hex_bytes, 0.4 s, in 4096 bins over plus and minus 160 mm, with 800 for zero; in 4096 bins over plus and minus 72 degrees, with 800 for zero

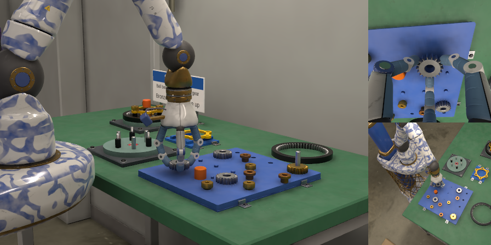R -12 361 1178, 0 100 0, -7 0 100, 42, tips 0 -29 146, 25 14 146, -25 14 146. Base. Camera 1223, 0 22 98, 100 0 0

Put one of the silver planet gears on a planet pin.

8EAB1B6327FF806720D02800800800800800800800800800800800800
